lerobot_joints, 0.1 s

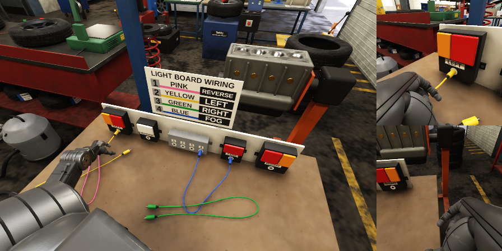R joints -36 117 -13 111 30 12 119, 416 -338 181, -11 63 -77, 96 -13 -24, 26, tips 12 13 105, 12 66 105, 5 37 62, -8 34 55, -18 33 50. L joints -29 29 39 95 37 -37 56, 346 591 70, 57 -20 -79, -31 -95 2, 26, tips 12 -13 105, 13 -66 105, 6 -37 62, -8 -34 55, -18 -33 50. Torso joints 801. Base. Head 32 45. Camera 121 42 694, 61 37 -70, 52 -85 0
{"right_j1.pos": -36.2, "right_j2.pos": 116.7, "right_j3.pos": -13.2, "right_j4.pos": 111.3, "right_j5.pos": 29.8, "right_j6.pos": 12.2, "right_j7.pos": 119.1, "right_grip.pos": 32, "right_thumb_x.pos": 12.1, "right_thumb_y.pos": 12.8, "right_thumb_z.pos": 104.5, "right_index_x.pos": 12.5, "right_index_y.pos": 65.6, "right_index_z.pos": 105.1, "right_middle_x.pos": 5.2, "right_middle_y.pos": 36.5, "right_middle_z.pos": 62.2, "right_ring_x.pos": -8.5, "right_ring_y.pos": 33.8, "right_ring_z.pos": 55.5, "right_little_x.pos": -18.0, "right_little_y.pos": 32.7, "right_little_z.pos": 50.2, "left_j1.pos": -28.7, "left_j2.pos": 28.6, "left_j3.pos": 38.8, "left_j4.pos": 94.6, "left_j5.pos": 36.7, "left_j6.pos": -37.3, "left_j7.pos": 55.8, "left_grip.pos": 32, "left_thumb_x.pos": 12.5, "left_thumb_y.pos": -12.7, "left_thumb_z.pos": 104.7, "left_index_x.pos": 12.6, "left_index_y.pos": -66.0, "left_index_z.pos": 105.1, "left_middle_x.pos": 5.7, "left_middle_y.pos": -36.8, "left_middle_z.pos": 62.0, "left_ring_x.pos": -8.2, "left_ring_y.pos": -34.3, "left_ring_z.pos": 54.8, "left_little_x.pos": -17.8, "left_little_y.pos": -33.0, "left_little_z.pos": 50.0, "t1.pos": 800.5, "forward.pos": 0.0, "left.pos": 0.0, "turn_left.pos": 0.0, "pan.pos": 31.5, "tilt.pos": 44.6}

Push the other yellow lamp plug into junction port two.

{"right_j1.pos": -36.2, "right_j2.pos": 116.6, "right_j3.pos": -13.3, "right_j4.pos": 111.3, "right_j5.pos": 29.8, "right_j6.pos": 12.2, "right_j7.pos": 119.1, "right_grip.pos": 32, "right_thumb_x.pos": 12.1, "right_thumb_y.pos": 12.6, "right_thumb_z.pos": 104.5, "right_index_x.pos": 12.4, "right_index_y.pos": 65.8, "right_index_z.pos": 105.1, "right_middle_x.pos": 5.2, "right_middle_y.pos": 36.6, "right_middle_z.pos": 61.5, "right_ring_x.pos": -8.5, "right_ring_y.pos": 33.8, "right_ring_z.pos": 55.5, "right_little_x.pos": -18.1, "right_little_y.pos": 32.7, "right_little_z.pos": 50.2, "left_j1.pos": -28.4, "left_j2.pos": 29.0, "left_j3.pos": 36.1, "left_j4.pos": 91.5, "left_j5.pos": 38.6, "left_j6.pos": -32.4, "left_j7.pos": 52.3, "left_grip.pos": 32, "left_thumb_x.pos": 12.6, "left_thumb_y.pos": -12.5, "left_thumb_z.pos": 104.7, "left_index_x.pos": 12.8, "left_index_y.pos": -66.5, "left_index_z.pos": 105.3, "left_middle_x.pos": 5.7, "left_middle_y.pos": -36.8, "left_middle_z.pos": 62.0, "left_ring_x.pos": -8.2, "left_ring_y.pos": -34.4, "left_ring_z.pos": 54.5, "left_little_x.pos": -17.3, "left_little_y.pos": -33.3, "left_little_z.pos": 49.3, "t1.pos": 800.5, "forward.pos": 0.0, "left.pos": 0.0, "turn_left.pos": 0.0, "pan.pos": 31.5, "tilt.pos": 44.6}
